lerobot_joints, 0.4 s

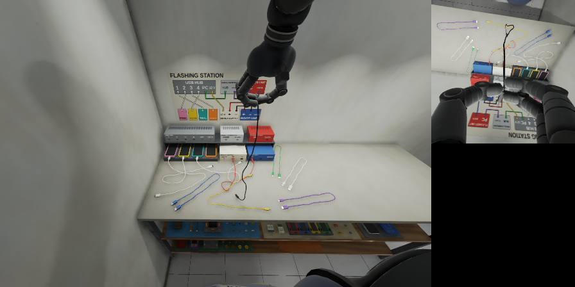R joints 157 43 -116 135 -75 28 93, 551 -214 562, 34 -4 -94, 10 100 -1, 1, tips 0 -12 158, 15 12 157, -15 11 160. Torso joints 754. Base. Camera 138 -19 760, 76 -11 -64, -15 -99 0
{"j1.pos": 156.6, "j2.pos": 43.3, "j3.pos": -115.7, "j4.pos": 135.3, "j5.pos": -74.9, "j6.pos": 28.3, "j7.pos": 92.6, "grip.pos": 1, "thumb_x.pos": 0.0, "thumb_y.pos": -12.2, "thumb_z.pos": 158.4, "index_x.pos": 15.2, "index_y.pos": 11.7, "index_z.pos": 157.3, "middle_x.pos": -15.2, "middle_y.pos": 10.5, "middle_z.pos": 160.2, "t1.pos": 754.3, "forward.pos": 0.0, "left.pos": 0.0, "turn_left.pos": 0.0}

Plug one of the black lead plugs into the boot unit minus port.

{"j1.pos": 156.6, "j2.pos": 43.3, "j3.pos": -115.7, "j4.pos": 135.3, "j5.pos": -74.9, "j6.pos": 28.4, "j7.pos": 92.6, "grip.pos": 0, "thumb_x.pos": 0.0, "thumb_y.pos": -4.9, "thumb_z.pos": 153.0, "index_x.pos": 15.2, "index_y.pos": 11.0, "index_z.pos": 156.8, "middle_x.pos": -15.2, "middle_y.pos": 0.8, "middle_z.pos": 155.2, "t1.pos": 754.3, "forward.pos": 0.0, "left.pos": 0.0, "turn_left.pos": 0.0}
